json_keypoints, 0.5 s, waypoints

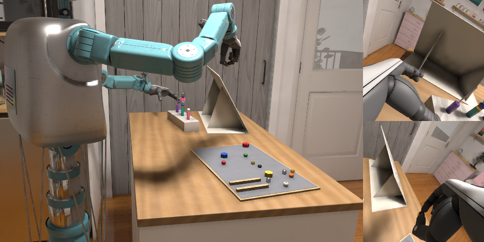R 558 -311 323, -3 16 -99, 99 16 0, 2, tips 18 34 106, 18 57 108, 7 44 67. L 635 193 94, -8 -92 -37, -99 4 12, 96, tips 15 12 123, 21 -106 124, 4 -106 125. Base. Camera -360 -1256 463, 57 77 -27, 81 -59 2
{"right": {"points": [561.0, -330.3, 441.2, 547.1, -312.6, 322.8, 568.9, -309.1, 322.8], "thumb": [18.0, 33.7, 106.4], "index": [18.4, 57.3, 108.1], "middle": [6.7, 44.1, 66.9]}, "left": {"points": [645.2, 304.2, 139.0, 577.6, 195.6, 101.5, 692.7, 190.8, 87.5], "thumb": [15.2, 12.0, 123.1], "index": [21.2, -105.6, 124.2], "middle": [4.1, -106.2, 125.3]}, "base": [0.0, 0.0, 0.000]}

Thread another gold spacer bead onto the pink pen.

{"right": {"points": [566.3, -207.5, 441.0, 557.5, -186.8, 322.7, 577.5, -187.4, 322.8], "thumb": [17.9, 36.6, 104.4], "index": [19.4, 52.3, 106.1], "middle": [6.7, 44.6, 64.5]}, "left": {"points": [645.1, 304.4, 138.9, 577.5, 195.9, 101.4, 692.5, 191.1, 87.3], "thumb": [15.1, 11.9, 123.1]}, "base": [-0.3, -0.1, 0.000]}
